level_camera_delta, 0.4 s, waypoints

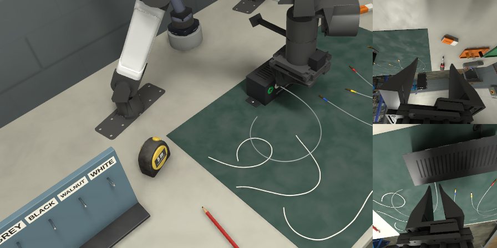R 131 576 656, 3 100 6, 75 -7 66, 20. L 339 530 984, 41 84 -35, 84 -20 50, 75. Camera 641, -11 72 68, 99 15 0

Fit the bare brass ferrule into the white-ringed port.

R494452488497489468500 L500500500
